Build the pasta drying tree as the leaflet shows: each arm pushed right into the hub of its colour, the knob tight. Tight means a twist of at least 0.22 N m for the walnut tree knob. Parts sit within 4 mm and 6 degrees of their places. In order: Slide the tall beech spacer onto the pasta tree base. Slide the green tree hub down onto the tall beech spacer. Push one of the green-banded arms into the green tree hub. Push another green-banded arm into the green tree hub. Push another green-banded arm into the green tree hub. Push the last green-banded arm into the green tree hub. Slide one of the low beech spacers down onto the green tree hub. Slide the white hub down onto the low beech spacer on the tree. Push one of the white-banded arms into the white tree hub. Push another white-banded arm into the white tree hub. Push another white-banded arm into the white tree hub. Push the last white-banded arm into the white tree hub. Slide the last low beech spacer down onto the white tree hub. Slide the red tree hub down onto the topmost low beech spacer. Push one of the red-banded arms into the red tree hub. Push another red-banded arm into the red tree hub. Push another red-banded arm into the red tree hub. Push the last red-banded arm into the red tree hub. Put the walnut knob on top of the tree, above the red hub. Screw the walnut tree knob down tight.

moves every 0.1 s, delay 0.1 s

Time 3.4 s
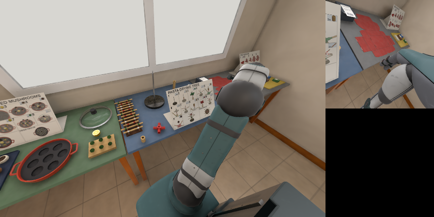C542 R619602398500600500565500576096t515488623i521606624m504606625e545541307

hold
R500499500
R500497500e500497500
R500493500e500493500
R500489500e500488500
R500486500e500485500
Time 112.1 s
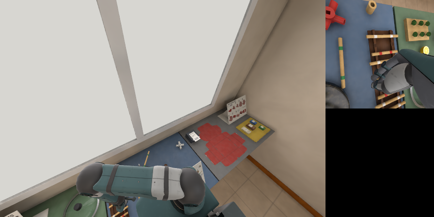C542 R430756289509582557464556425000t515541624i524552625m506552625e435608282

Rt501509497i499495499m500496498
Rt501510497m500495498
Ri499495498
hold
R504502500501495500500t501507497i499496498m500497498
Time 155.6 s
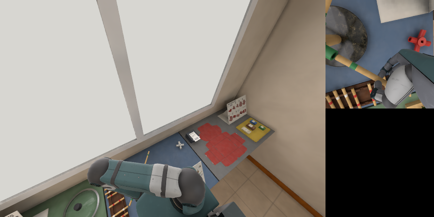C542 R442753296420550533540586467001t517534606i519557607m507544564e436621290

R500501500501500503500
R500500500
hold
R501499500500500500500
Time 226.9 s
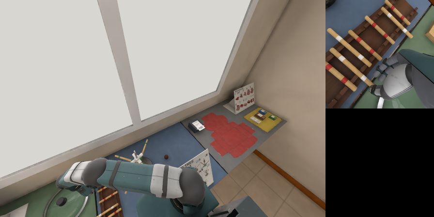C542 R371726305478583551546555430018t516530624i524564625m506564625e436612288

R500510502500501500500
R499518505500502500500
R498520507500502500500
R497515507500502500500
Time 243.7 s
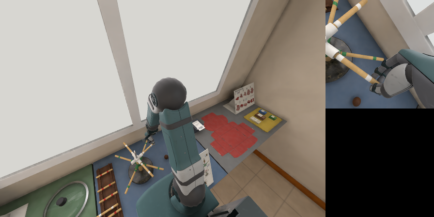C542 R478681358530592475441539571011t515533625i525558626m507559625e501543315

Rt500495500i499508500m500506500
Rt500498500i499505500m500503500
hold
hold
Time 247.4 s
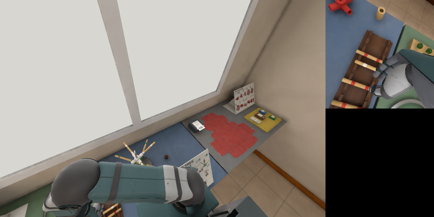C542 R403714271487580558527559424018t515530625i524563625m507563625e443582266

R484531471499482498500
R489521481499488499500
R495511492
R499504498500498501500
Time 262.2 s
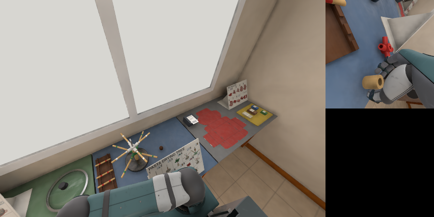C542 R436732253525593472575500566036t515522624i524573625m506572626e439601256

Rt500503500i500496500m500495500
Rt500503500i500496500m500494500
Rt500503500i500496500m500494500
Rt500504500i500496500m500494499
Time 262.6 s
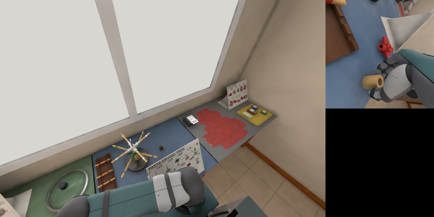C542 R436732253525593472575500566027t515525624i524568625m506566626e439601256

Rt500499500i500496500m500500499
Ri500496500
Rt500505499i500499500m500497499
Rt501512498i499498499m500494499
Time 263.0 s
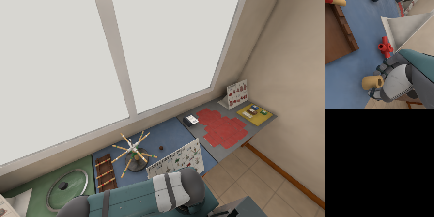C542 R436731253525593472575500566026t515523624i524564625m507565625e439601256

hold
R500498500t501513497i499496499m499493498
R500487502499500501500t501512497
R500475505497499502500
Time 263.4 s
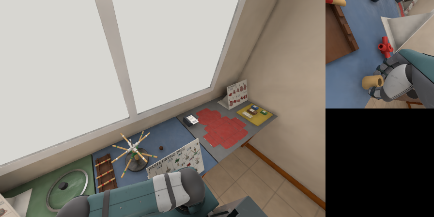C542 R436731253525593472575500566023t515526624i523565625m506564626e440599256

R501468517490496505500t501512497i500494498m500492497
R503466531482492508500t501514497
R504463543477487513500t501515496i499493498m500491496
R504461549476484516500
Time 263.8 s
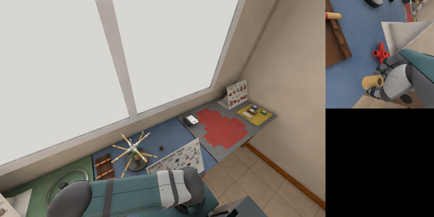C542 R436718262519588457569519570022t515527624i524565625m506563626e444579270

R504460549479481519500
R504460548484479521500
R504459547488477522500
R503458546493476522500
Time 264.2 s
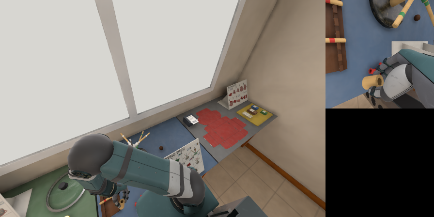C542 R438701282510577438537555575022t515527624i524565625m506563625e460558289

R502458544497474521500
R502457543502473520500
R502456543505472519500
R502456543509472517500
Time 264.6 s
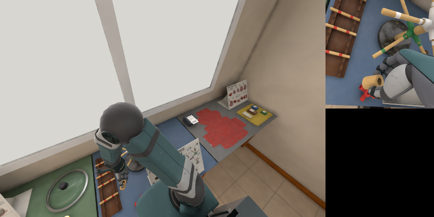C542 R439683302510579440490561579022t515527624i524565625m506563625e481544295

R502455544512470515500
R502455544515469513500
R503457543518469511500
R503459543521470509500
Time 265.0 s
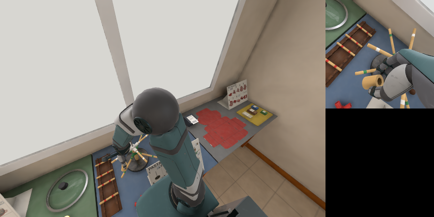C542 R440665320514591461446540574022t515527624i524565625m506563625e499536291

R503463543524470507500
R504468541525471504500
R504476539527472502500
R504483537528473500500
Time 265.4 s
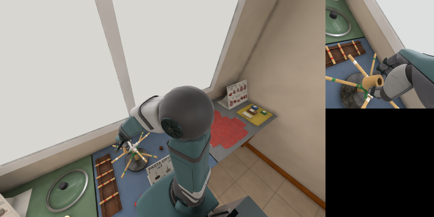C542 R441650338514599500416512553022t515527624i524565625m506563625e510533286

R504492531525478499500
R503498524520484498500
R502501514511492499500
R501501505504497499500
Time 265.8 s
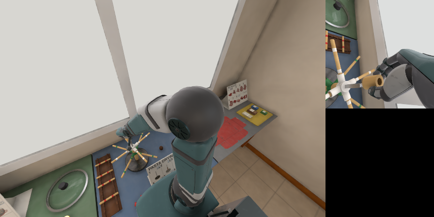C542 R442647351511593535404500529022t515527624i524565625m506563625e510533287

hold
hold
R500507502496505501500
R500515503492509501500
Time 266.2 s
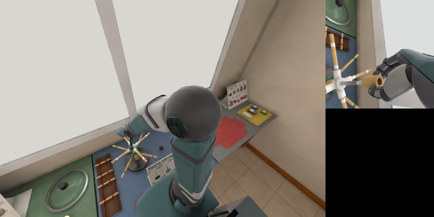C542 R442647352511593536404500528022t515527624i524565625m506563625e510533287

R500520502494507501500
R500520501
R501521499502499500500t500515496
R501524499504496500500
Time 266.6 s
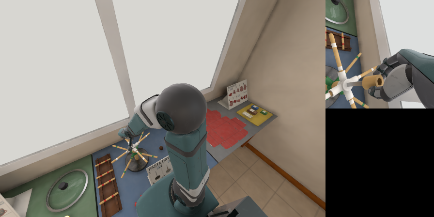C542 R442655352512595529407501536022t515527624i524565625m506563625e503535293

R500532499504496499500
R500538499503496499500
R500534499502498500500
R500525499
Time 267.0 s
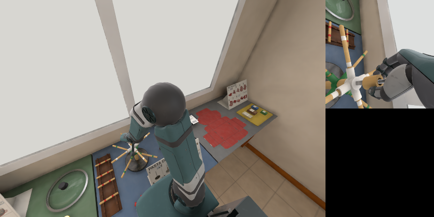C542 R442669352511593534405500531022t515527624i524565625m506563625e493540302

R501513499
hold
R500500500
hold
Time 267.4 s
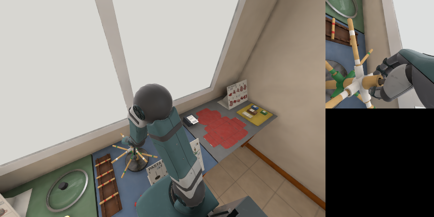C542 R442674352511593534405500530022t514527624i524565625m506563625e491542305

Rt501511497i499495498m500493497
Rt500504499i500498499m500498499
Rt500499500i500501500m500501500
Rt500497500i500503500m500503500
Rt500495500i500505500m500505500
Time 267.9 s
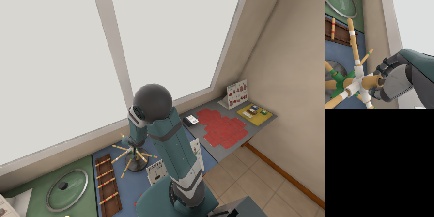C542 R442674352511593534405500530025t514525624i524566625m506565626e491542305

Rt501490500i500512501m500513500
Rt501493500i500509501m500511500
Rt501496500i500505500m500506500
hold
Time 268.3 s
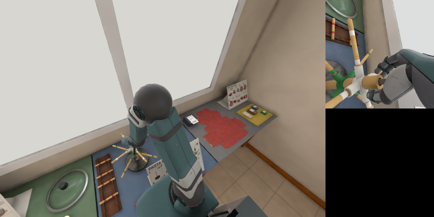C542 R442674352511593534405500530044t515517624i524576626m506577625e491542305

hold
Rt500501500
Rt500501500
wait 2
R497500487500497499500
R494500472498493498500t500505500i500495500m500495500
R497502462494493495500
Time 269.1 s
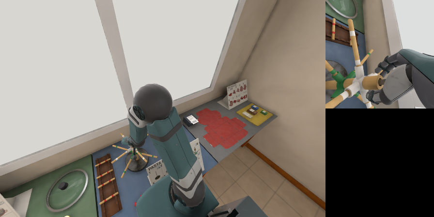C542 R442674350510593534404500529044t515517624i524576625m506577625e491542304

R503507458490495491500i500495500m500495500
R511517454486497487500t500504500i500495500m500495500
R517527452483499484500t500504500i500496500m500495500
R520537453484500483500t500504500i500497500
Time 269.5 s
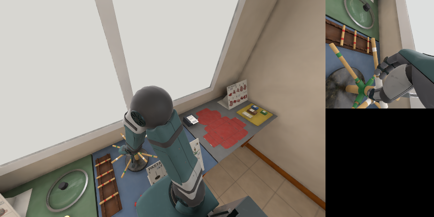C542 R444678331522595521404518520031t515523624i524569625m506569626e488541299

R520542455487500485500t500502500
R519546455489499487500t500507499i499496500m500496499
R518547455491497488500t500502500i499499500m500498500
R515548455493495490500t499500500m500501500
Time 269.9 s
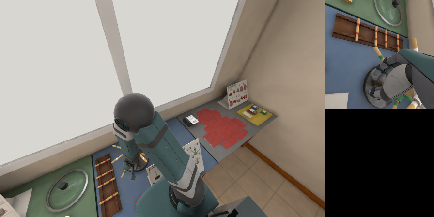C542 R454696312541591504409540514022t515529624i524566625m506565625e472552302

R512548455495493491500t500498500i500501500
R507547456496491493500
R503544458498490494500t500499500
R501535467499491496500
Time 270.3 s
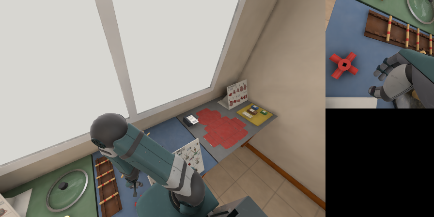C542 R458715295552585503414552501024t515527624i523566625m506567625e452570296

R499524477499494498500
R499511488500497500500
R499503496
hold
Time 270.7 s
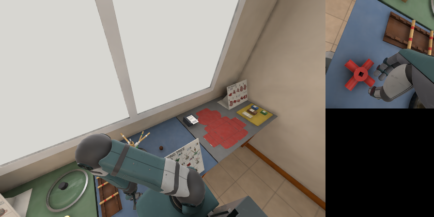C542 R458724287554584507416554493025t515527624i523566625m506567625e447576290

R500500500
R500501500
R500509500
R500516501
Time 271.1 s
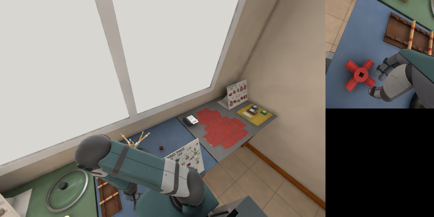C542 R458724287554584507416554494025t515527624i523566625m506567625e446576290

R501519501500501500500
R503517501
R505514501500501500500
R505511501
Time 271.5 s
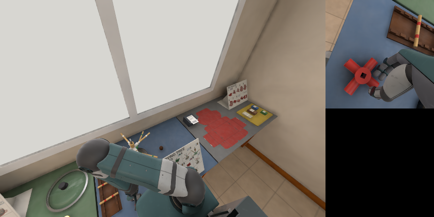C542 R459732287554584506416554494025t515527624i523566625m506567625e442585292

R503506500
R502502500
hold
Rm501500500
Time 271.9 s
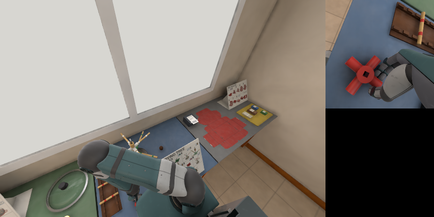C542 R460734287554584506416554495025t515527624i523566625m506567625e442587292

Rt500504500i500496500m501495500
Rm500495500
Rt500504500i500496500m500495500
Rt500499500m500495500
Rt500502500i500499500m500499500
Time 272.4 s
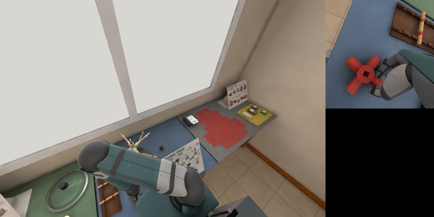C542 R460734287554584506416554495018t515529624i523563625m507562626e442587292

Rt501508498i500497499m499497498
Rt501515496i499495498m499496497
Rt501516495i499493498m500494497
Ri499493498m500493498
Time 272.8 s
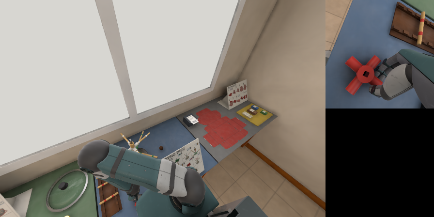C542 R460734287554584506416554495016t515531624i523562625m506561625e442587292

R500498500
R500491500i499492498m499492497
R500484500
R500482500
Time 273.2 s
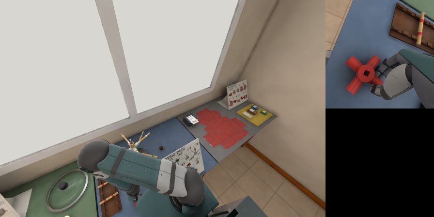C542 R460732287554584506416554495015t515532624i524562625m506561625e443583292

R501485500
R500491500
hold
R500499500
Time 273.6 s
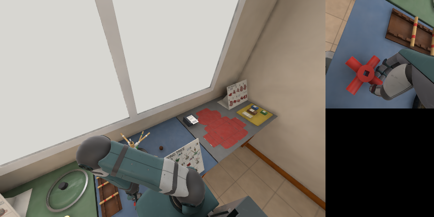C542 R460727287554584506416554495015t515532624i524562626m506561625e445579292

hold
R500498501500501500500
R499490508500505500500
R499478516500509500500
R499465524500514501500
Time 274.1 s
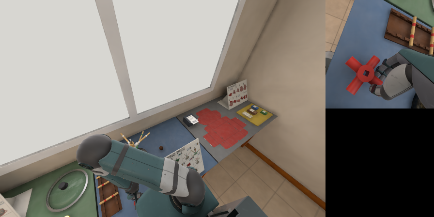C542 R460724289554584503416554499015t515532624i524562626m506561625e449574295

R499456530500517501500
R499450534500519501500
R500448535500519501500
R501447534500518501500
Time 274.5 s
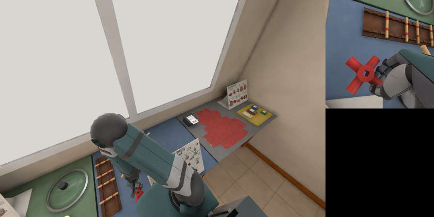C542 R459705301551585490417552519015t515532624i524562626m506561625e467555301

R501447534500517502500
R501447534501517502500
R500447534501516502500
R498447535501515503500
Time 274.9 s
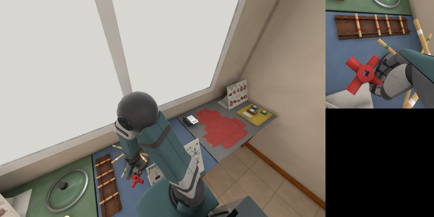C542 R459684314545587479423549540015t515532624i524562626m506561625e490540298

R497449537501515503500
R495451540501515503500
R493454543501514502500
R490460547501514502500
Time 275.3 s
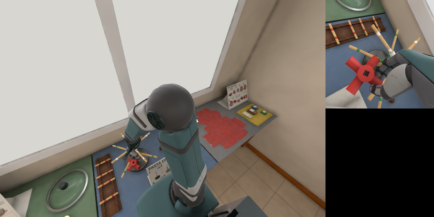C542 R457663328535589472431545557015t515532624i524562626m506561625e504535292

R488466551500513501500
R486477552499512500500
R486487549499510500500
R489496539499507500500
